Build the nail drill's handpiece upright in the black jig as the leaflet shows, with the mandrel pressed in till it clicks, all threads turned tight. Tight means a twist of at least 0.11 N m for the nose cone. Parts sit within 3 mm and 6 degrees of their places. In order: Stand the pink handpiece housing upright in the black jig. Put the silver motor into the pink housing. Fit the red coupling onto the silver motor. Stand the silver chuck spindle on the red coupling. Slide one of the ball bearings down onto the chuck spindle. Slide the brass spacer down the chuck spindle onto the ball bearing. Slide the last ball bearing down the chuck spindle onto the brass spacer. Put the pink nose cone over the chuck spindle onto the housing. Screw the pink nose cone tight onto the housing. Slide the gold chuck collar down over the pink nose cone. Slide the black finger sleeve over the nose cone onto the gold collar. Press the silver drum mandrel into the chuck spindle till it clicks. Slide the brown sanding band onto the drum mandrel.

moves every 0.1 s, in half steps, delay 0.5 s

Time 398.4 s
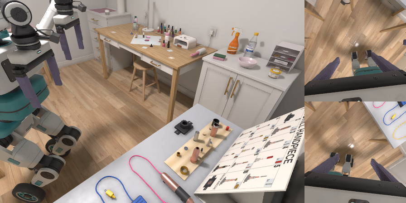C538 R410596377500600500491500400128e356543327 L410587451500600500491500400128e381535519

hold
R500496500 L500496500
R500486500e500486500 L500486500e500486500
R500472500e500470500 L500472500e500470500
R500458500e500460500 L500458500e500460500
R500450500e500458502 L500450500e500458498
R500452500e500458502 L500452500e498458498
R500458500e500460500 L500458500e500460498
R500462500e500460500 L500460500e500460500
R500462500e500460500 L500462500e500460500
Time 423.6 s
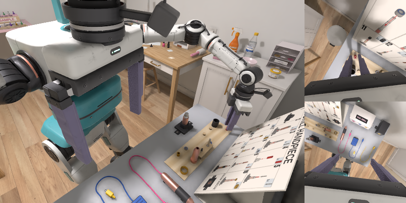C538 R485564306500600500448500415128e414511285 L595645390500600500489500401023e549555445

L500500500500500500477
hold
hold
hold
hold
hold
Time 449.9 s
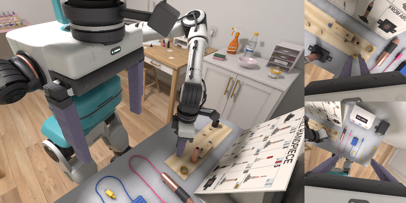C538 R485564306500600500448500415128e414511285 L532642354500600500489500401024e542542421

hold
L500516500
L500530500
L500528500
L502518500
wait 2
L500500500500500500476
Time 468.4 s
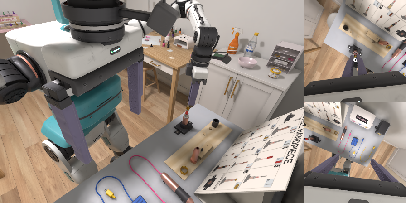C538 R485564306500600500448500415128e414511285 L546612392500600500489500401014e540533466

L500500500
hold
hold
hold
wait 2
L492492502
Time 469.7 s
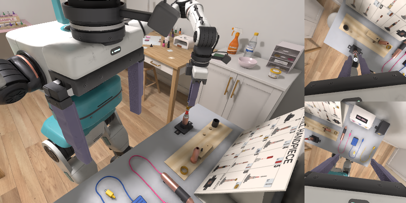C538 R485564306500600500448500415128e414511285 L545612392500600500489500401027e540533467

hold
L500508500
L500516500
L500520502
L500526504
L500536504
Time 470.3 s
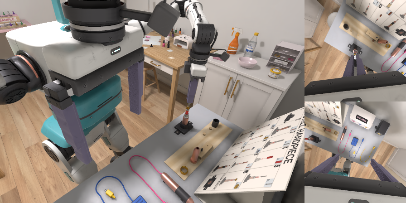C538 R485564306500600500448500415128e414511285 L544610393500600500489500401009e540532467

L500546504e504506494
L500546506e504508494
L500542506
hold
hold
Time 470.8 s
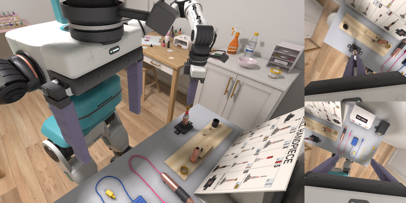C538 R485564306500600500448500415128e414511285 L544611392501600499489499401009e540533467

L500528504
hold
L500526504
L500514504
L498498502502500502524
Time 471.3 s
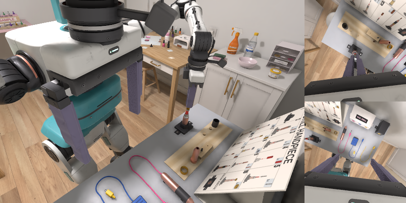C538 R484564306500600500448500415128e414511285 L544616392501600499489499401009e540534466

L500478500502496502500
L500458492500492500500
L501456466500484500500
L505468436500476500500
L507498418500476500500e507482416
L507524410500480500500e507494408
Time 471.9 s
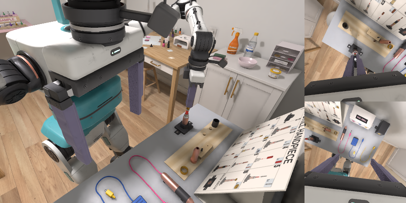C538 R485564306500600500448500415128e414511285 L544616393500600500489500401009e540534466

L507536410500482500500e507508406
L507540410498482500500e503516408
L507540408498482500500
L507540412498482498500
L505542428498482498500
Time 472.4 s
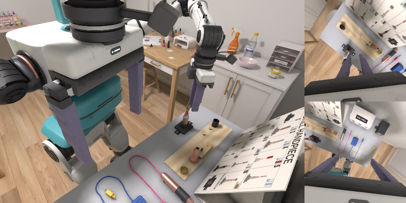C538 R485564306500600500448500415128e414511285 L545608380500600500506500400033e541529454

L505544448498484500500
L504538470498490500500
L502526488498494498500
L502516498
L500508500
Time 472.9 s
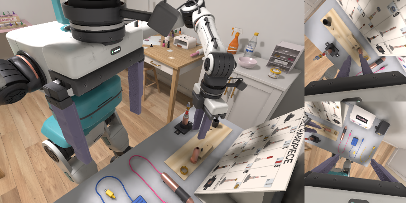C538 R485564306500600500448500415128e414511285 L547618356500600501523501403033e541533428

L500504500
hold
hold
hold
hold
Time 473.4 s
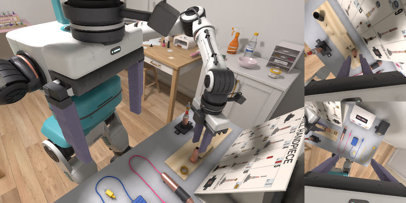C538 R485564306500600500448500415128e414511285 L547627348500600500532500405033e540539420

L500514502
L500530502
L500540502e502514492
L500542500e500512490
L500538498
L498534500
L500524500
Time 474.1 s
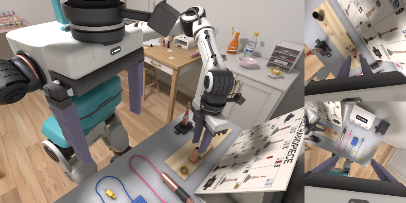C538 R485564306500600500448500415128e414511285 L547628348500600500532500405033e541540420

L500514500
hold
hold
L500500500500500500466
hold
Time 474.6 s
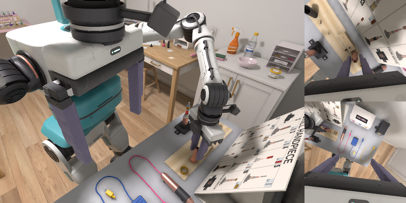C538 R485564306500600500448500415128e414511285 L547639348500600500532500405033e541544418

hold
hold
hold
hold
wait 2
L500476504
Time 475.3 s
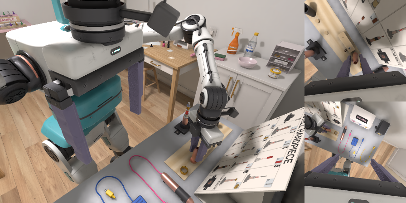C538 R485564306500600500448500415128e414511285 L547641348500600500532500405033e541545418

L500450512
L499432536
L501426560
L501424576e501448580
L499428582e497452584
L501430582e493460586
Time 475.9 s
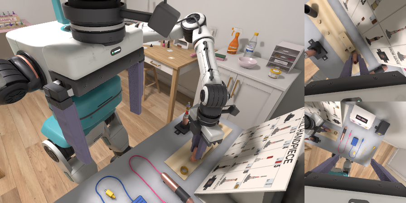C538 R485564306500600500448500415128e414511285 L547637349500600500532500405021e541544418

L501430582
L501430584
L501430582
L499438578
L499450570
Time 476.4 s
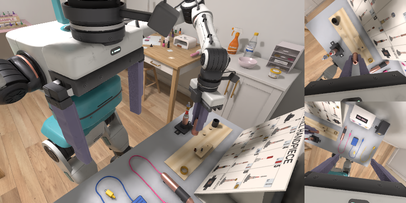C538 R485564306500600500448500415128e414511285 L547619365501600499532499405021e542532437

L501480550
L502508526
L502516508
L500510502e498496500
L500504500
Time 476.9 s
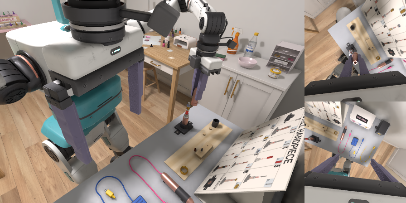C538 R485564306500600500448500415128e414511285 L547599389500600499532499405021e538526462

hold
hold
hold
hold
L486514496
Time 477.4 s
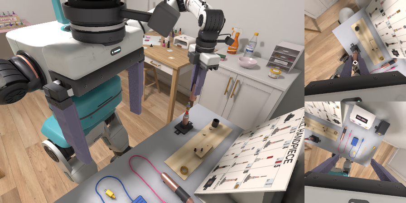C538 R485564306500600500448500415128e414511285 L547600394500600500532500405021e537527468

L476526490
L482526492
L494522498
L498520500
L500520500
L500520500
L500518500
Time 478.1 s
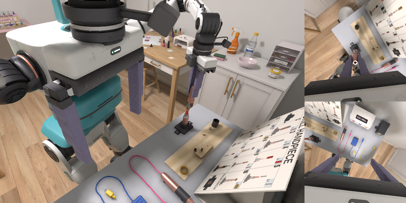C538 R485564306500600500448500415128e414511285 L545603393500600500532500405021e537527467

L500510500
hold
L500500500
hold
L500502500
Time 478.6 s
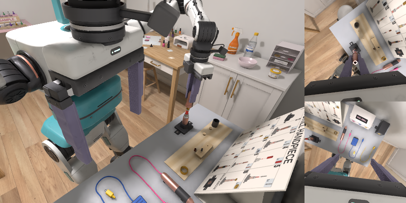C538 R485564306500600500448500415128e414511285 L544609392500600500532500405021e538529466

L500508500
L500514500
L500514500
L500512500
hold
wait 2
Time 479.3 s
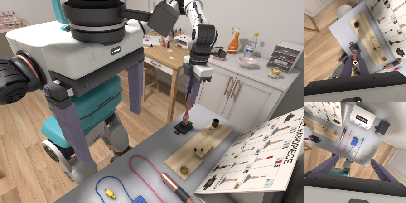C538 R485564306500600500448500415128e414511285 L544611392500600500532500405021e539530466

L502500500
L500496500
L500496500
hold
L500504500
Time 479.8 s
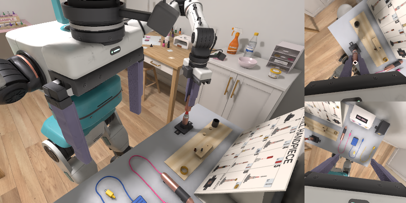C538 R485564306500600500448500415128e414511285 L544613392500600500532500405021e539530466

L500508500
hold
hold
hold
L500510500
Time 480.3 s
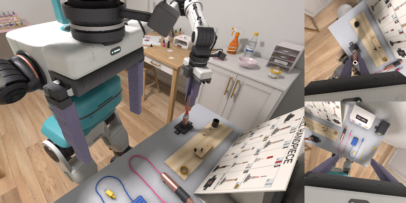C538 R485564306500600500448500415128e414511285 L544612392500600500532500405021e539530466

L500522500e502500496
L502522500
L502516500
L500510500
hold
hold
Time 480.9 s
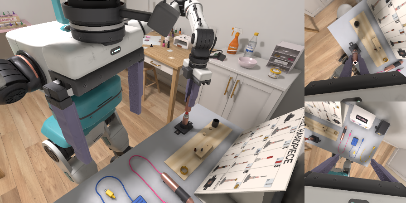C538 R485564306500600500448500415128e414511285 L544614392500600500532500405021e540531466

hold
L500508500
L500516500
L500518500
L500514500500492500500
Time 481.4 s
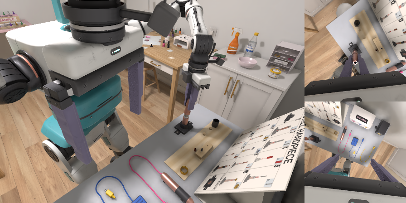C538 R485564306500600500448500415128e414511285 L544618392500600500532500405021e540532465

L500506500500454500500
L500504500500414500500e502506502
L500504500500396500500
L500504502498398500500
L500504500498436500500
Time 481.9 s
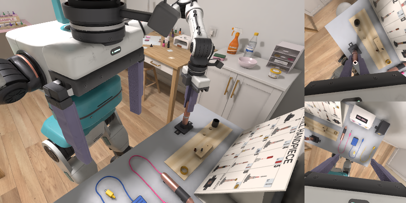C538 R485564306500600500448500415128e414511285 L544621392500600500533500405021e541533465

L500504500500478500500
hold
hold
L500504500500544500500
L500504500500590500500e504512504
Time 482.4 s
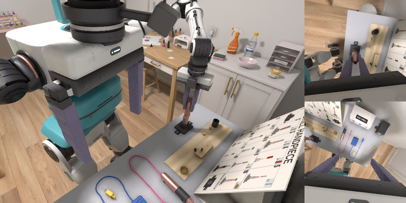C538 R485564306500600500448500415128e414511285 L544621392500600500589500455021e541533464

L500504502500606500500
L500504502500600500500
L502504502502564500500
L502504502
L502504500500504500500
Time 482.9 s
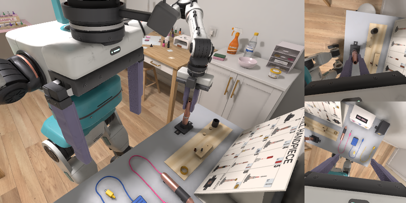C538 R485564306500600500448500415128e414511285 L544621392500600500579500439021e541533464

hold
hold
L502504500500454500500e496490496
L502504500500410500500
L500504502500394500500
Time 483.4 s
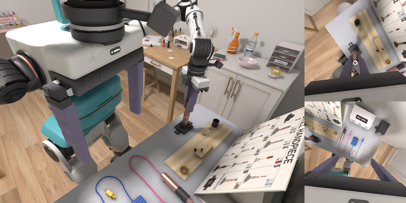C538 R485564306500600500448500415128e414511285 L544621392500600500532500405021e542536465

L498504502500398500500e496486496
L500504500500436500500
L500504500
L500504500498496500500
hold
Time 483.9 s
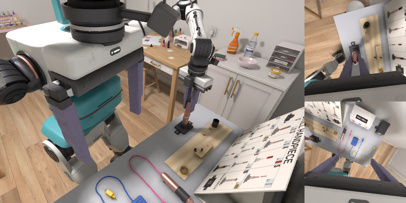C538 R485564306500600500448500415128e414511285 L544621392500600500569500427021e541535465

hold
L500500500
L500496500
hold
hold
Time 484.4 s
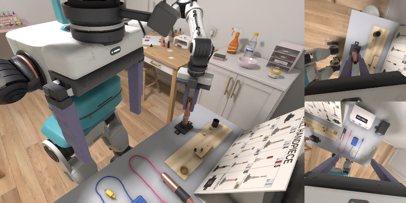C538 R485564306500600500448500415128e414511285 L544621392500600500591500458021e541533464

L500504500
L500508500502506500500
L500506500502544500500
L500504500500586500500e504510502
L500504500500606500500
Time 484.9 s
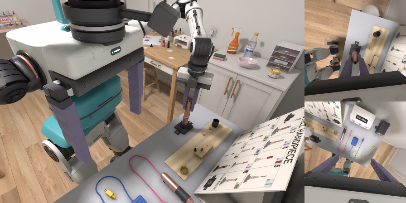C538 R485564306500600500448500415128e414511285 L544621392500600500591500459021e540533465

L502504500500602500500
L502504502500562500500
L502504502500522500500
L500504500
hold
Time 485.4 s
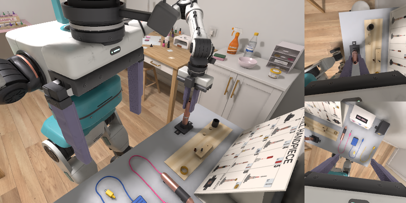C538 R485564306500600500448500415128e414511285 L544621392500600500565500424021e541534465

hold
L500504502500454500500e496490496
L500504502500408500500
L500504500500392500500
L500504500500398500500e496486494
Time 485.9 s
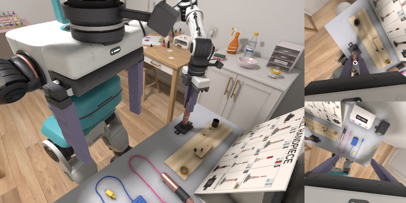C538 R485564306500600500448500415128e414511285 L544621392500600500532500405021e542536465

L498504500500436500500
hold
hold
L500504500
hold
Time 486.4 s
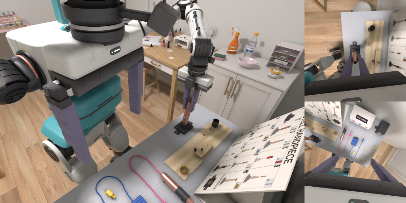C538 R485564306500600500448500415128e414511285 L544621392500600500576500435021e541534465

L500504500498512500500
L500504500500552500500
L500504500500590500500
L502504500500606500500e504512502
L500504500502596500500
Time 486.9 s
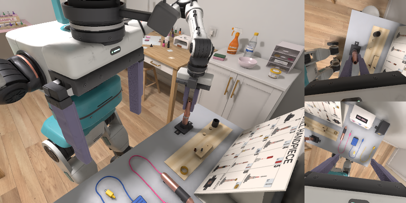C538 R485564306500600500448500415128e414511285 L544621392500600501591500458021e541532464

L500504500502554500500
L502504502500516500500
L502504502
hold
hold
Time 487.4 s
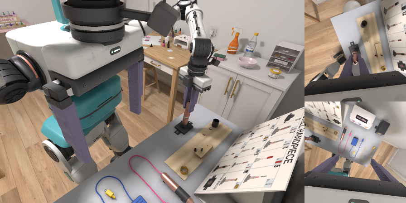C538 R485564306500600500448500415128e414511285 L544621392500600500546500411021e541535465

L500500500
L500496500
L502496500
hold
L500504500
L500508500500494500500
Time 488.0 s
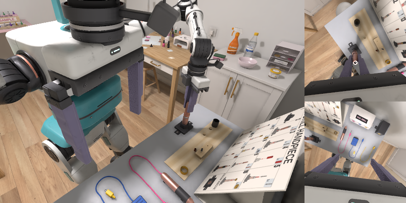C538 R485564306500600500448500415128e414511285 L544621392500600500532500405021e542536465

L500506500500456500500
L500504500500414500500e496488496
L500504500500394500500
L500504500498398500500
L500504500498438500500
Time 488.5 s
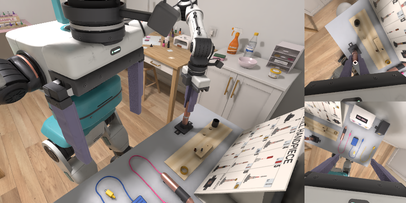C538 R485564306500600500448500415128e414511285 L544621392500600500532500405021e542536465

L500504500500478500500
hold
hold
L498504500500546500500e500500502
L500504500500590500500
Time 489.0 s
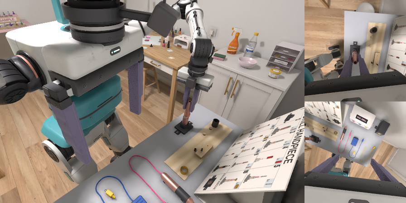C538 R485564306500600500448500415128e414511285 L544621392500600500587500450021e541533464

L500504500500606500500
L500504500500602500500e504512502
L500504500500564500500
hold
L502504502500504500500
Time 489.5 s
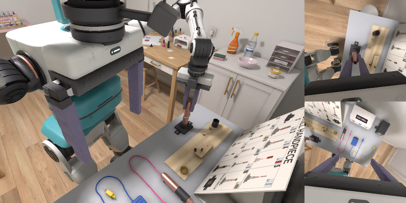C538 R485564306500600500448500415128e414511285 L544621392500600500585500447021e541533464

hold
hold
L500504500502454500500
L500504500500408500500
L500504500500394500500e496486496
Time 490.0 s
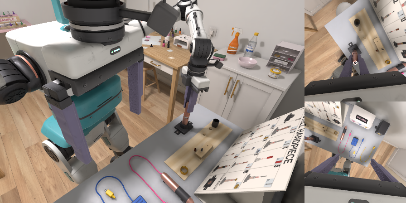C538 R485564306500600500448500415128e414511285 L544621392500600500533500405021e542535465

L500504502500400500500
L500504500500436500500
hold
L500504500498496500500
hold
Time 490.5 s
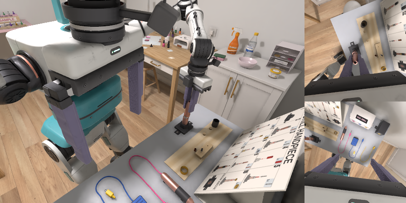C538 R485564306500600500448500415128e414511285 L544621392500600500553500415021e541535465

hold
L500500498
L500496498
L500496500
hold
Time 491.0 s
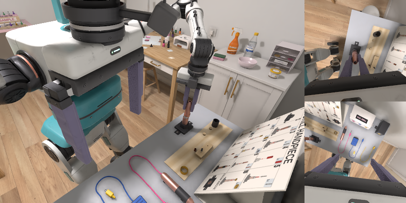C538 R485564306500600500448500415128e414511285 L544621392500600500591500458021e541533464

L500504500
L500508500500506500500
L500506500502544500500
L500504500502586500500e504508500
L502504500500606500500
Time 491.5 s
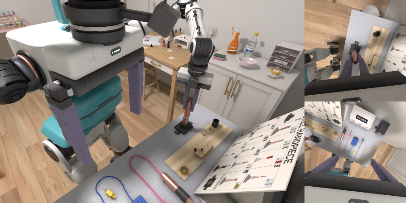C538 R485564306500600500448500415128e414511285 L544621392500600500591500459021e541533465

L502504502500602500500
L500504502500562500500e502506502
L500504502500522500500
hold
hold
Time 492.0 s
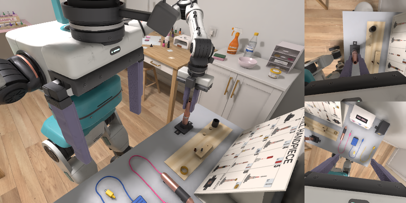C538 R485564306500600500448500415128e414511285 L544621392500600500573500431021e541534465

L500500500
L500498500
hold
hold
hold
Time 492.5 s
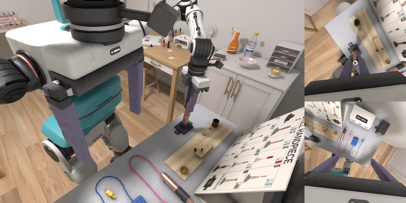C538 R485564306500600500448500415128e414511285 L544621392500600500532500405021e542536465

L500500502
L500500504
L500502502
L500506500
hold
hold
